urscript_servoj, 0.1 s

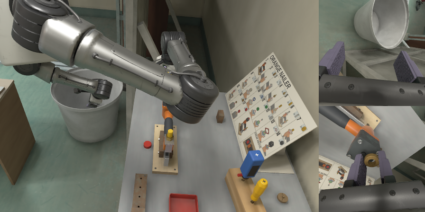R joints 67 32 -91 113 68 -86 53, 423 -89 277, 0 0 -100, -48 88 0, 26. L joints -23 -4 -14 91 -44 -97 2, 161 236 -11, -25 65 -72, 38 75 54, 94. Torso joints 536. Base. Camera 93 -829 891, 28 68 -67, 95 -31 8
servoj([1.1780, 0.5544, -1.5849, 1.9656, 1.1807, -1.4983, 0.9321]) # right
rq_move(184) # right
servoj([-0.4039, -0.0651, -0.2382, 1.5841, -0.7652, -1.6881, 0.0293]) # left
rq_move(0) # left
set_torso([0.536])
set_base([0.000, 0.000, 0.0000])

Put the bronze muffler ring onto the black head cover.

servoj([1.1606, 0.5761, -1.5811, 1.9232, 1.1698, -1.4734, 0.9251]) # right
rq_move(255) # right
set_base([0.000, 0.000, 0.0002])
